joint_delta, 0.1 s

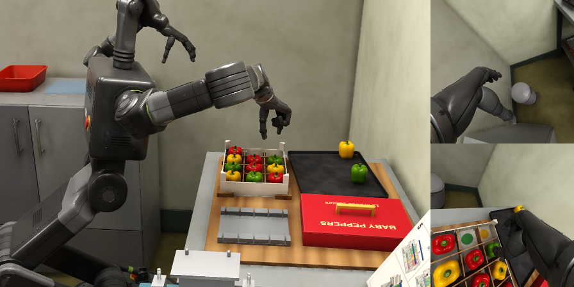R joints 140 50 -123 121 83 -50 51, 480 -153 940, 0 0 -100, 91 41 0, 31, tips 15 15 125, 15 78 125, 7 43 74, -10 41 64, -22 40 57. L joints -45 80 102 123 96 -99 24, 324 432 1051, 0 0 -100, -100 0 0, 96, tips 15 12 123, 21 -106 124, 4 -106 125, -13 -107 122, -28 -104 102. Torso joints 184. Base. Camera -146 -1572 1517, 28 89 -37, 96 -29 1

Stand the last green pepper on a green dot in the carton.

R467516504402549515370499t500500500i500500500m500500500r500500501l501500502 B500500500
